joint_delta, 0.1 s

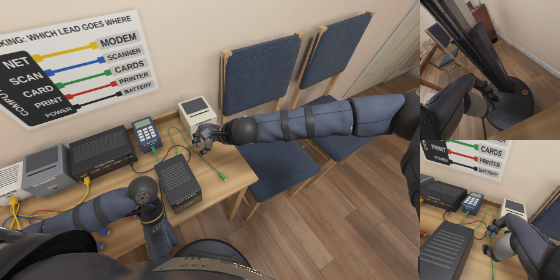R joints 88 20 -115 105 43 -31 90, 451 99 161, -22 35 -91, 84 54 0, 20, tips 15 29 124, 24 64 125, 7 65 126, -10 40 66, -21 39 60. L joints -4 45 -41 132 -113 100 99, 143 169 60, -8 11 -99, 81 59 0, 7, tips 15 -36 124, 23 -59 125, 6 -58 125, -10 -43 56, -22 -42 51. Torso joints 744. Base. Head 9 54. Camera 122 11 685, 57 9 -81, 15 -99 0

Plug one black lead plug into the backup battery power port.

R500500500499500501500501t500500500i499500501m501500500r500500500l500500500 L601482396481514538470493t503476490i498513495m500510495r500500500l501501500 B500500500 E500500
